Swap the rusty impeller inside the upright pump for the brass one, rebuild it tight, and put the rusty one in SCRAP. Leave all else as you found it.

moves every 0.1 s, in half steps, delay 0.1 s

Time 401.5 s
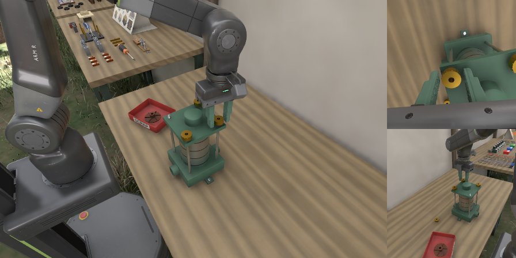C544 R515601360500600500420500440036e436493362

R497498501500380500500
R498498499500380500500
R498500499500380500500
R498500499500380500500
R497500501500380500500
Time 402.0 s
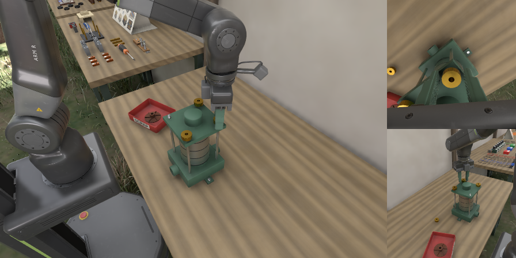C544 R515601359500600500508500400036e436493362

R497498501500380500500
R497498501500378500500
R498498499500378500500
R498498499500380500500
R497498501500380500500
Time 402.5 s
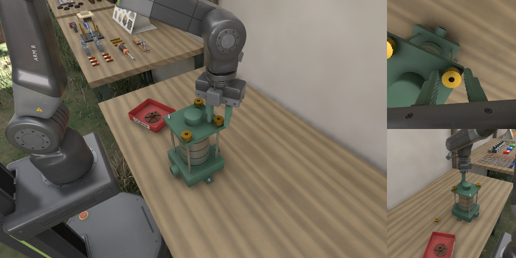C544 R514601360500600500594500465036e436493362

R497500501500380500500
R497500501500380500500
R498498499500380500500
R498498499500380500500
R498498499501380498500
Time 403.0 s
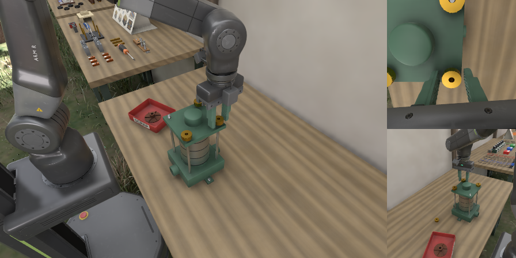C544 R514601360499600500573500569036e436493362

R497500501501388498463
R497498501500430500500
R497498501500474500500
hold
hold
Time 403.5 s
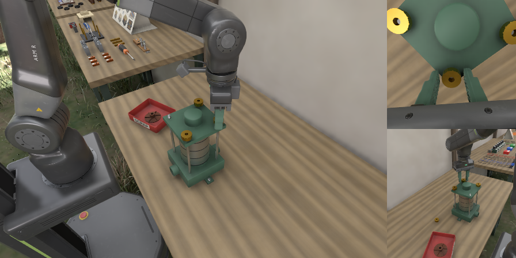C544 R514601360500600500505500600027e436492362

hold
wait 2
R500500500500550500500
R500500500500600500500
R498500499500620500500
R498500499500620500500
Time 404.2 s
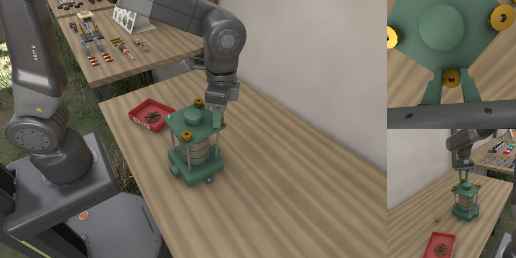C544 R514601360500600500550500587026e436493362

R498500499500620500500
R498500499500620500500
R498500499500620500500
R498500499500620500500
R498500499500620500500
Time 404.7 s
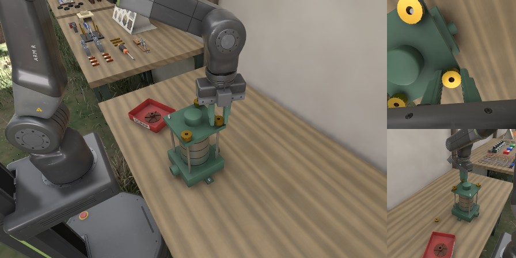C544 R514601360500600500600500493026e436492362

R498500499500620500500
R498500499500620500500
R498500499500620500500
R498500499500622500500
R497500501500622500500
